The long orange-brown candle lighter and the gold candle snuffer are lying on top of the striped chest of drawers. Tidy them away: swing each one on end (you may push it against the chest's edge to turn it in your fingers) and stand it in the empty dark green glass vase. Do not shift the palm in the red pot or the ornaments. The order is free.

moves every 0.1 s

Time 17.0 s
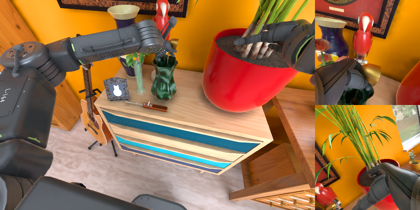C549 R557530328454538580585494552080t513490603i518589604m503590605r489590602l476588586e621520243 L519569380573565523539490408000t514452599i521462604m503473599r492463546l481464542e427546320

L497524497t502488493i494511494m500501499e498511500
L498519498499499500500t500502501i497502499m502491504r500501502l501501502e499508500
L498512498499499500500t504481486i492516490m499505496r500501501l501501501e500502500
Lt501498499i497506497m501494503r500501501e500501500
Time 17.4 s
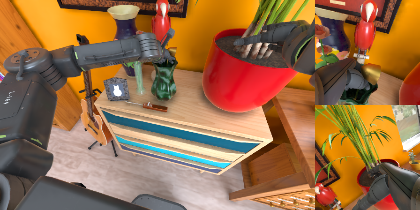C549 R557530328454538580585494552080t513490603i518589604m503590605r489590602l476588586e621520243 L519576380573565523540488409000t513451598i519462604m503473598r492464548l482465543e426549320

Lt506475479i493520488m499507494
Lt506477480i491519488m498508493
hold
L500499499t505484488i494514492m499506497
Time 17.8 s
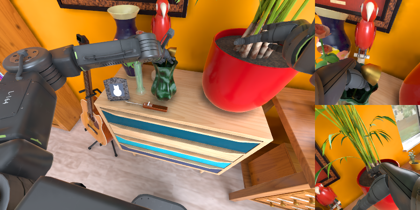C549 R557530328454538580585494552080t513490603i518589604m503590605r489590602l476588586e621520243 L519576380573565523540488409000t513448596i519465603m503474596r492464548l482465543e426549320

Lt502495497i498504498m500501499
Lt500501501i500498501m500498501
Lt500501500i500498500m500497500
Lt500502500i500498500m501496501
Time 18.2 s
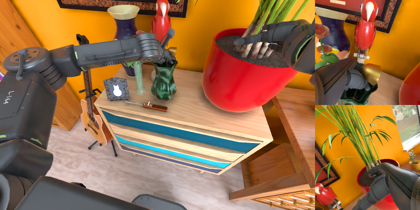C549 R557530328454538580585494552080t513490603i518589604m503590605r489590602l476588586e621520243 L519576380573565523540488409000t513450597i521459605m503473597r492464548l482465543e426549320

Lt500503500i499500499m501496501
Lt499510503i499495499m501489504r500500501l500500501
Lt499526507i500485497m500479506r500502503l500501503
Lt499541509i501480498m500469509r500503503
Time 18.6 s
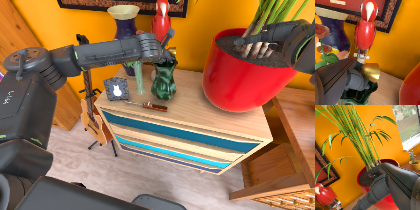C549 R557530328454538580585494552080t513490603i518589604m503590605r489590602l476588586e621520243 L519576380573565523540488409000t513450596i519459603m504471595r492465549l482466544e426549320

Lt499556507i503478500m500466509r500501505l501502503
Lt500560502i501476502m500469507r500500504l501502503
Lt500527498i500484501m500480502
Lt500499500i499490501r500500502
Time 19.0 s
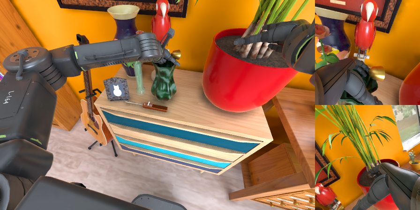C549 R557530328454538580585494552080t513490603i518589604m503590605r489590602l476588586e621520243 L519576380573565523540488409068t513510603i521428604m504431605r492466554l483468548e426549320

Lt499485502m501494500l500500501
Lr500500501
Lt500493500i499501501m501499501
Ll500499501
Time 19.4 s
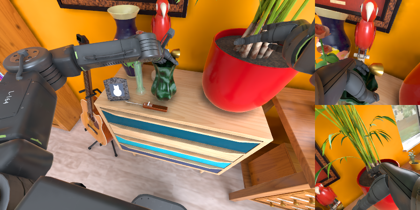C549 R557530328454538580585494552080t513490603i518589604m503590605r489590602l476588586e621520243 L519576380573565523540488409055t512495605i521427605m505427605r492466555l482468549e426549320

hold
hold
hold
L494491497t501498500i500502500m500503500
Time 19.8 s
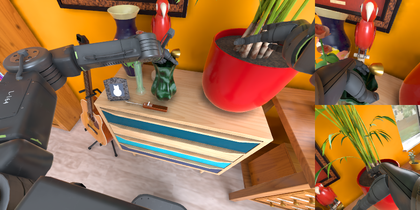C549 R557530328454538580585494552080t513490603i518589604m503590605r489590602l476588586e621520243 L519576380573565523540488409055t512494604i520428606m505427606r492466555l482467550e426549320

L487481495t501494500m500503499
L480471493t502479498i499510500m500510498r500500498l500500499
L477466489t500497500i500501500m500502500r500500501l501500500
L481469477501502503500t500503500m500499500r500500501l500500501
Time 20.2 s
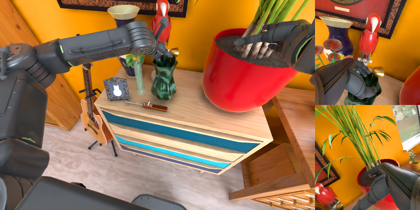C549 R557530328454538580585494552080t513490603i518589604m503590605r489590602l476588586e621520243 L513568378573565524540488409035t514482604i520434606m505434604r492466554l482467549e421546318

L488476464502504507500i500497500l500500501e485484491
L496489451503507515500m500498500e491480493
L501500443504511523500e499469494
L504512445504513529500e509461496
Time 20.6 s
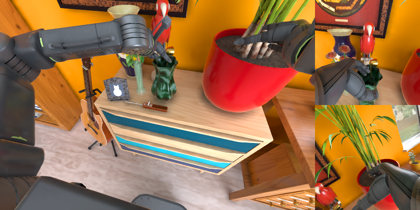C549 R557530328454538580585494552080t513490603i518589604m503590605r489590602l476588586e621520243 L510563361562576521533499406048t513491604i520431606m505430605r492466556l482467550e417539315

L504521452504514533500e517453496
L504529462504514534500e527452497
L503535469504514535500e537452497
L503540477503513535500e547456498
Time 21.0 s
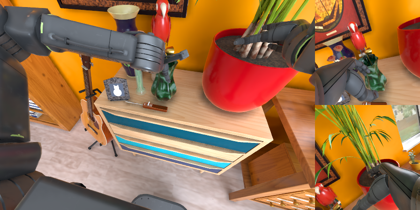C549 R557530328454538580585494552080t513490603i518589604m503590605r489590602l476588586e621520243 L511574348530594518514514402048t513491604i520431606m505430605r492466556l482467550e424523314

L503545484503512535500e556460498
L503550491502512535500e561476503
L503555497502512534500e559500510
L503560503501512532500
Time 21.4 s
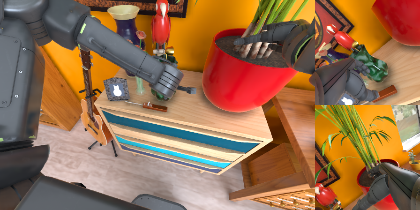C549 R557530328454538580585494552080t513490603i518589604m503590605r489590602l476588586e621520243 L511590346497598519495519402048t513491604i520431606m505430605r492466556l482467550e444514315

L504563508501511529500
L504560513500509524500
L504553515500507518500e539532510
L503540514500505510500
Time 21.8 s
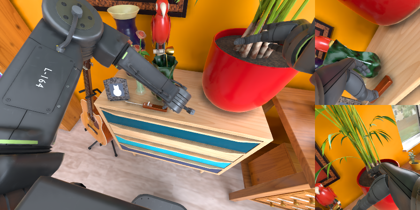C549 R557530328454538580585494552080t513490603i518589604m503590605r489590602l476588586e621520243 L511610350469593521479514403048t513491604i520431606m505430605r492466556l482467550e460525320

L502527510
L500514506501501501500
hold
L499501500
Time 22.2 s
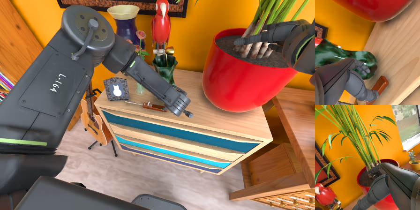C549 R557530328454538580585494552080t513490603i518589604m503590605r489590602l476588586e621520243 L512618353466591522476514404048t513491604i520431606m505430605r492466556l482467550e464530321

hold
hold
L498505501t500498500
L497512502t500486498i500506499m500506499r500500499l500500499
L495518503t500497500i500502500m500502500
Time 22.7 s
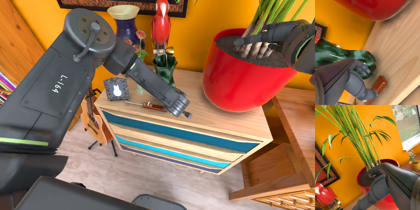C549 R557530328454538580585494552080t513490603i518589604m503590605r489590602l476588586e621520243 L512620353466591522476514404039t513485604i520434605m505433605r492466555l482467550e464531321

L496519503t500490499i500505499m500505499
L496517502500500499500t500505501i500499500m500500501
L498513500r500500501
L498507500l500500501e498509502
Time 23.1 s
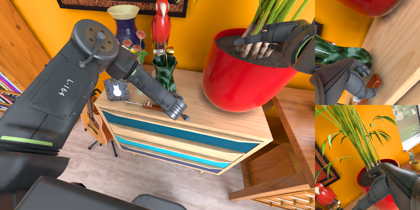C549 R557530328454538580585494552080t513490603i518589604m503590605r489590602l476588586e621520243 L511626354466592522476514404040t513486605i520434605m505434605r492466555l482467550e464536322

L499503499e497508502
Le498504501
hold
hold
hold
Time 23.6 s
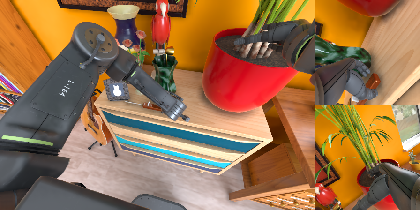C549 R557530328454538580585494552080t513490603i518589604m503590605r489590602l476588586e621520243 L511626354466592522476514404041t513488605i520434605m505434606r492466556l482467550e464537323

L499501499
L499504499
L499506500
L499506500
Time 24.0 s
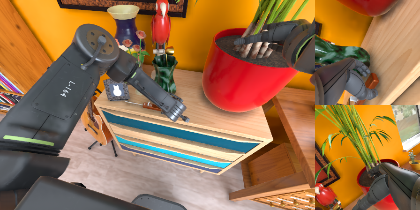C549 R557530328454538580585494552080t513490603i518589604m503590605r489590602l476588586e621520243 L511628354466592522476514404041t513488605i520434605m505434606r492466556l482467550e464538323

L499505500
L499505499
L499499499
hold
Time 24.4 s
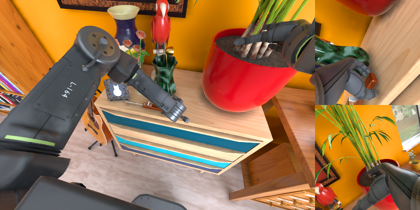C549 R557530328454538580585494552080t513490603i518589604m503590605r489590602l476588586e621520243 L511628354466592522476514404041t512487605i520434605m505434606r492466556l482467550e464539323

hold
hold
hold
hold
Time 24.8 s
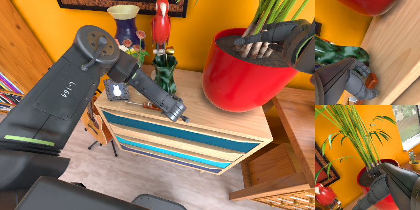C549 R557530328454538580585494552080t513490603i518589604m503590605r489590602l476588586e621520243 L511628354466592522476514404042t513488605i520434605m505434606r492466556l482467550e464539323

Lt500496500i500503500m500504500
Lt500494500i500505500m500505500
Lm500506500
Lt500495500i500504500m500506500
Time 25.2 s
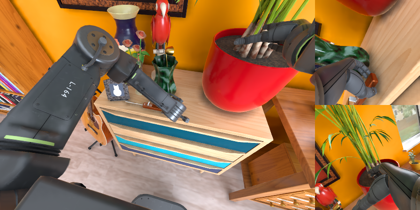C549 R557530328454538580585494552080t513490603i518589604m503590605r489590602l476588586e621520243 L511628354466592522476514404032t513483605i520438605m505439606r492466556l482467550e464539323

Lt500495500i500504500m500506500
Li500504500m500506500
Li500504500m500501499
Lt500500499i500504500
Li500504500m500500499
